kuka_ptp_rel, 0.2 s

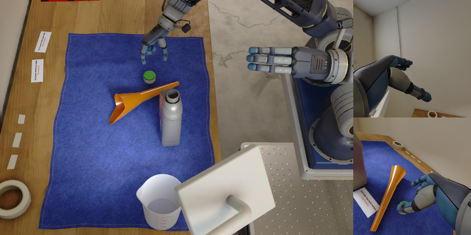R joints 4 51 -25 103 -85 -56 78, 730 -205 124, -7 41 -91, 97 25 4, 39, tips 12 4 105, 12 75 105, 6 36 62, -8 34 55. L joints 1 -38 -22 135 -68 -21 96, 525 216 631, 83 -40 -39, -56 -53 -64, 81, tips 13 11 103, 18 -88 105, 4 -90 105, -11 -90 102. Torso joints 555. Camera 732 769 1250, -5 -55 -83, -100 2 5

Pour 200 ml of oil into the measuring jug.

R: PTP_REL {A1 2.64, A2 -0.45, A3 1.37, A4 -0.80, A5 -2.33, A6 -5.55, A7 6.58}
R: GRIP(39.0)
L: PTP_REL {A1 0.02, A2 0.06, A3 0.01, A4 -0.01, A5 0.06, A6 -0.03, A7 -0.04}
